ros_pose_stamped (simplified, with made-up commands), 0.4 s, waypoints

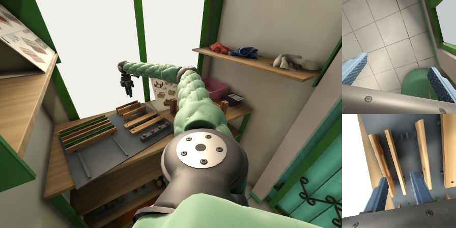R 694 -919 167, 0 0 -100, -85 52 0, 40. L 458 466 50, 6 17 -98, 25 -96 -15, 110. Base. Head -72 34. Camera 87 -86 660, 26 -79 -56, -95 -31 1
right_pose: {position: {x: 0.6942, y: -0.9190, z: 0.1672}, orientation: {x: 0.490, y: -0.872, z: 0.000, w: 0.000}}
right_gripper: {position: 0.0401}
left_pose: {position: {x: 0.4577, y: 0.4660, z: 0.0505}, orientation: {x: -0.989, y: -0.121, z: -0.039, w: 0.079}}
left_gripper: {position: 0.1100}
base: {forward: 0.0000, left: 0.0000, turn_left: 0.000}
head: {pan: -1.252, tilt: 0.596}

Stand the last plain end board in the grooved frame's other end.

right_pose: {position: {x: 0.7066, y: -0.9142, z: 0.1435}, orientation: {x: 0.500, y: -0.866, z: -0.001, w: 0.001}}
left_pose: {position: {x: 0.4570, y: 0.4653, z: 0.0512}, orientation: {x: -0.989, y: -0.121, z: -0.040, w: 0.079}}
base: {forward: 0.0001, left: 0.0000, turn_left: 0.001}
